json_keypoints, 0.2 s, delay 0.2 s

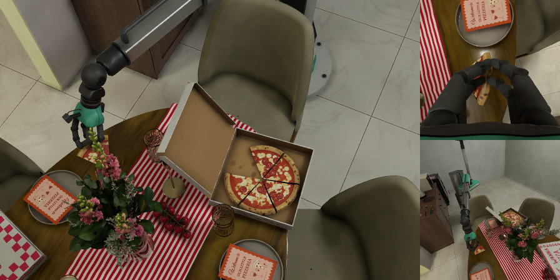R 836 -846 103, 39 -32 -86, -73 -68 -7, 0, tips 18 -3 147, 18 7 148, -18 0 144, -18 -17 145. Camera 1579 -455 1425, -47 0 -88, 8 100 -5
{"arm": {"points": [789.0, -807.5, 206.4, 843.0, -839.1, 103.5, 828.5, -852.8, 102.1], "thumb": [18.4, -2.6, 147.0], "index": [18.4, 6.6, 148.1], "middle": [-18.4, 0.0, 144.1], "ring": [-18.4, -16.5, 145.4]}}

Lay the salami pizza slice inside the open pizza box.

{"arm": {"points": [790.2, -808.5, 253.4, 843.6, -839.6, 150.1, 829.1, -853.2, 148.6], "thumb": [18.4, 23.5, 130.7], "index": [18.4, -31.3, 122.3], "middle": [-18.4, -27.8, 123.8], "ring": [-18.4, 15.4, 127.9]}}
